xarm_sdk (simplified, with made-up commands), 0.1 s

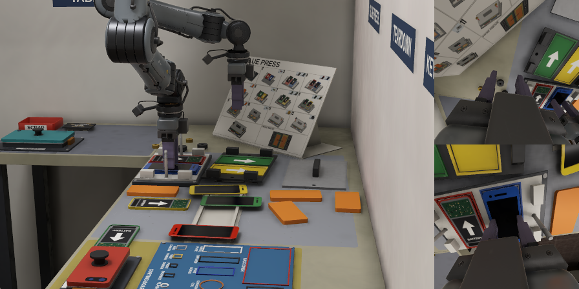R 41 12 41, 0 0 -100, 0 -100 0, 44. L 193 284 143, 0 0 -100, -1 -100 0, 43. Base. Camera 380 -1779 556, -12 96 -25, 99 12 -1
right.set_servo_cartesian([41.4, 12.4, 41.4, -180.0, 0.2, -0.2])
right.set_gripper_position(399)
left.set_servo_cartesian([192.9, 283.6, 143.0, 179.9, 0.0, -0.5])
left.set_gripper_position(384)
base.move(0.0, 0.0, 0.0)

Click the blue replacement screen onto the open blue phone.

right.set_servo_cartesian([41.4, 12.5, 36.9, -180.0, 0.2, -0.3])
left.set_servo_cartesian([192.9, 283.7, 143.0, 179.9, 0.0, -0.5])
base.move(-0.1, -0.1, 0.0)
